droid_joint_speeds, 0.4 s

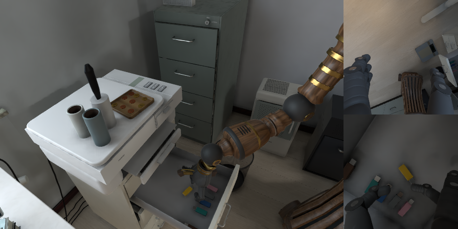R joints 12 8 67 2 -65 102, 557 -336 42, 24 -11 -96, -23 -97 6, 40, tips 0 -30 129, 23 100 131, 0 28 130, -23 100 131. L joints 53 0 62 0 -114 90, 698 237 390, 0 0 -100, 0 -100 0, 126, tips 0 76 145, 23 -74 147, 0 -74 147, -23 -74 147. Torso joints 672. Camera 773 78 852, -26 -72 -65, -92 39 -7

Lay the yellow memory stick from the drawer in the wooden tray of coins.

[0.08, 0.03, -0.16, 0.06, 0.05, -0.10, 0.68, 0.000, 0.000, 0.000, 0.000, 0.000, 0.000, 0.000, 0.000, 0.000, 0.000, 0.000, 0.000, 0.00, 0.00, -0.01, 0.00, 0.00, 0.00, 0.00, 0.000, 0.000, 0.000, 0.000, 0.000, 0.000, 0.000, 0.000, 0.000, 0.000, 0.000, 0.000, 0.000]
